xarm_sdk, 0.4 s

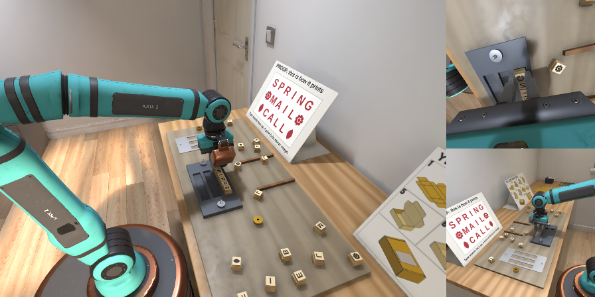R 447 158 876, 0 0 -100, 97 24 0, 19. Camera 424 -503 1419, 6 81 -58, 100 -9 -2
arm.set_servo_cartesian([447.3, 157.6, 875.6, 179.9, -0.1, 103.6])
arm.set_gripper_position(146)

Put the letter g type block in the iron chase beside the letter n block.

arm.set_servo_cartesian([447.2, 157.7, 868.5, 179.9, -0.1, 103.6])
arm.set_gripper_position(101)
